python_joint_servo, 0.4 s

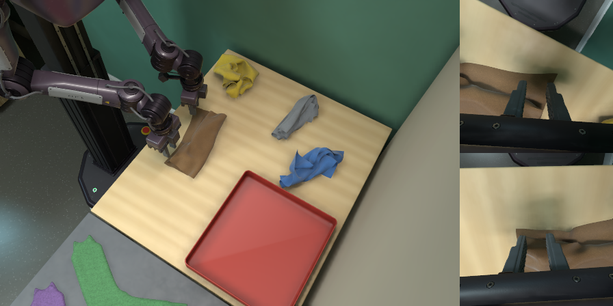R joints -15 4 -32 92 23 -72 6, 326 -68 845, 7 1 -100, -7 100 0, 27. L joints -21 -6 -22 94 45 -71 -4, 301 106 845, 0 0 -100, -35 94 0, 27. Torso joints 946. Base. Camera 799 -510 1957, -24 42 -88, 85 53 2
right.servo_j([-0.257, 0.064, -0.565, 1.603, 0.398, -1.265, 0.107])
right.gripper.move(0.027)
left.servo_j([-0.362, -0.113, -0.384, 1.636, 0.777, -1.238, -0.063])
left.gripper.move(0.027)
torso.move(0.946)
base.move(0.000, 0.000, 0.000)

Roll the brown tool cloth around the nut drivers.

right.servo_j([-0.244, 0.028, -0.544, 1.520, 0.407, -1.205, 0.143])
left.servo_j([-0.344, -0.144, -0.339, 1.557, 0.710, -1.191, 0.042])
torso.move(0.947)
